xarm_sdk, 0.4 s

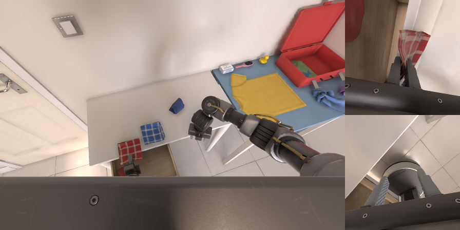R 426 -144 832, -2 -6 -100, -25 -97 7, 60. L 336 237 764, 87 27 -42, 40 12 91, 10. Base. Head 0 60. Camera 117 0 1625, 50 0 -87, 0 -100 0
right.set_servo_cartesian([425.7, -144.0, 832.2, 176.3, 0.2, -14.4])
right.set_gripper_position(463)
left.set_servo_cartesian([336.0, 236.7, 763.8, 114.6, 0.0, 107.2])
left.set_gripper_position(75)
base.move(0.0, 0.0, 0.0)
head.move(0.0, 59.9)

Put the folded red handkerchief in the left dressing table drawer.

left.set_servo_cartesian([337.1, 236.6, 769.3, 116.9, 0.1, 107.2])
left.set_gripper_position(40)
